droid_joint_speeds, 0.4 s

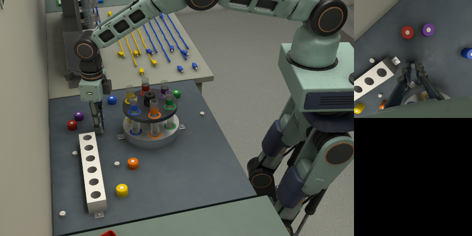R joints -11 69 -17 57 20 56 0, 681 37 24, 0 1 -100, -12 -99 -1, 14. Torso joints 421. Camera 462 1125 853, -2 -80 -59, -100 3 -1

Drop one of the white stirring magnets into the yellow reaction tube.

[0.00, -0.05, 0.00, 0.02, -0.01, 0.03, -0.02, 1.00, 0.000]
